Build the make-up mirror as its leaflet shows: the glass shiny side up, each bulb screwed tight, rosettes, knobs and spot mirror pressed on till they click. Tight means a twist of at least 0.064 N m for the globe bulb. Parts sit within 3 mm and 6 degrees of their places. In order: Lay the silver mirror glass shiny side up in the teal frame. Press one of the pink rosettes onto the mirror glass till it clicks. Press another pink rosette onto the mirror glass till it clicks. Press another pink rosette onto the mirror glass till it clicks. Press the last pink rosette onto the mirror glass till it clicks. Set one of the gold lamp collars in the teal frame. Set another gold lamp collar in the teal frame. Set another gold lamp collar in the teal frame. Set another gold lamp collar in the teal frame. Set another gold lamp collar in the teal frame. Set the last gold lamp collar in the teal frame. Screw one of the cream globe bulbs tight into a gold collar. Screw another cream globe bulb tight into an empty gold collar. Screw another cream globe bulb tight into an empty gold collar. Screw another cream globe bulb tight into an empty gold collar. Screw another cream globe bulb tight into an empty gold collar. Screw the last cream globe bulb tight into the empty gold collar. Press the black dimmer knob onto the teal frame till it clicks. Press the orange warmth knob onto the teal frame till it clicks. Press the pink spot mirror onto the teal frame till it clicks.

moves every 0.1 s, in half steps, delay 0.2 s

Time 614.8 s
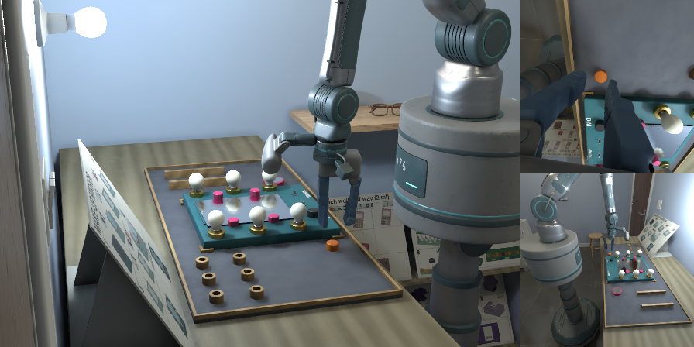C520 R536652587500600501400500498034e555494601

hold
hold
R502506501
R502516501
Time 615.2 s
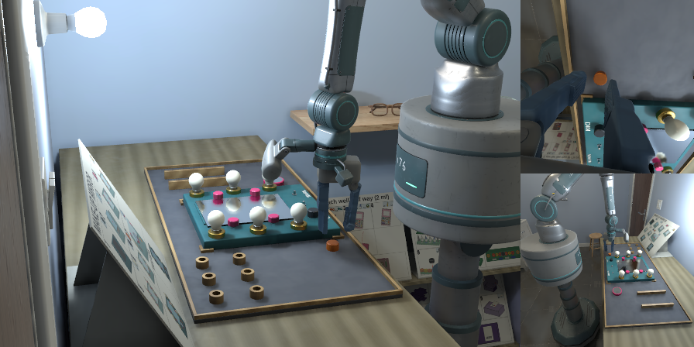C520 R536654588500600500400500498034e553497599

R502530501
R500536503
R500534503
R500526503
